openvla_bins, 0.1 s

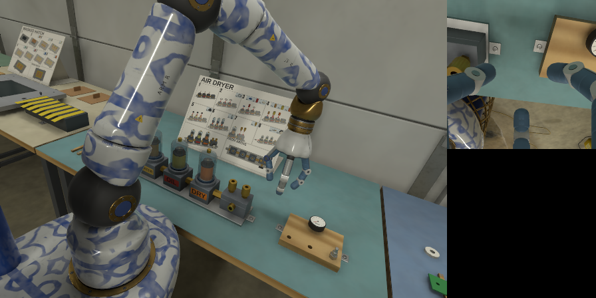R 153 90 650, -19 91 37, 65 40 -64, 58, tips 0 -37 146, 32 18 147, -32 19 146. Base. Camera 510, 13 -87 -48

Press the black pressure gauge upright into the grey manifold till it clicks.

135 130 127 129 114 124 103 128 128 128 128 128 128 128 128 128 128 128 128
